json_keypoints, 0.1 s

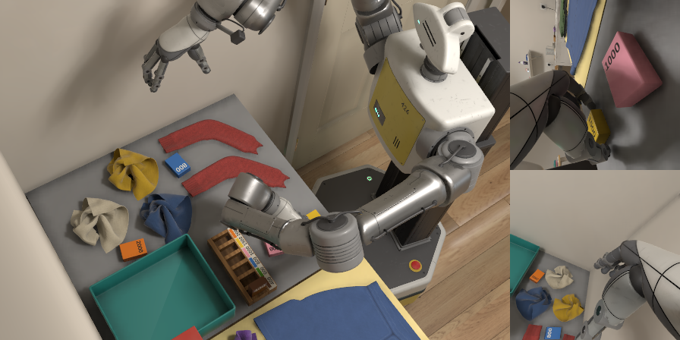R 677 -81 484, 0 0 -100, 100 0 0, 104, tips 9 -10 133, 25 112 135, 7 113 135, -11 113 131. L 411 140 14, -65 -17 -74, 26 -97 0, 40, tips 12 -12 134, 16 -89 136, 7 -47 80, -11 -43 71. Base. Camera 873 760 1504, -22 -47 -85, -94 34 6
{"right": {"points": [677.1, -81.0, 603.7, 615.1, -81.1, 483.8, 738.8, -81.1, 483.7], "thumb": [8.8, -10.0, 133.1], "index": [24.9, 112.2, 134.9], "middle": [6.5, 112.7, 135.3], "ring": [-11.4, 113.1, 131.3]}, "left": {"points": [488.4, 161.2, 102.7, 418.4, 111.4, 13.8, 402.9, 169.3, 13.7], "thumb": [12.3, -12.1, 133.8], "index": [15.9, -89.4, 135.5], "middle": [6.7, -47.3, 79.7], "ring": [-10.8, -43.2, 71.4]}, "base": [0.0, 0.0, 0.000]}

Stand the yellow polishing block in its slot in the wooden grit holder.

{"right": {"points": [677.2, -81.0, 603.7, 615.3, -80.9, 483.8, 739.0, -81.0, 483.7]}, "left": {"points": [488.4, 161.2, 102.5, 417.0, 116.5, 13.6, 404.3, 164.1, 13.5], "thumb": [13.3, -19.8, 133.8], "index": [15.9, -79.6, 135.5], "middle": [6.7, -47.3, 79.8], "ring": [-10.8, -43.2, 71.5]}, "base": [-0.1, 0.0, 0.000]}
